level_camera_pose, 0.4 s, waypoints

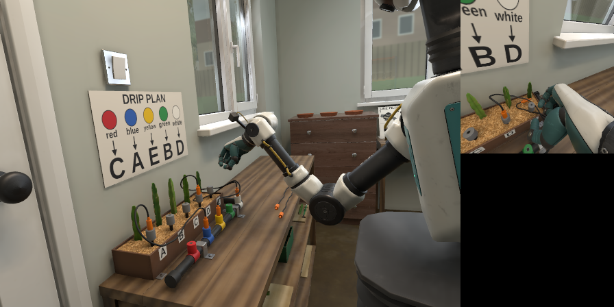R -46 226 944, -51 85 -16, -39 -6 92, 14, tips 17 27 106, 17 67 108, 7 44 74, -10 40 66, -21 39 59. Base. Camera 409, -1 18 98, 100 8 0
R488556486449585484461494592014t500500500i500500500m500500500r500500500l500500500 B500500500

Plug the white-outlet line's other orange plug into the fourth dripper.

R492557486465588469424493565014i499500500l501500500
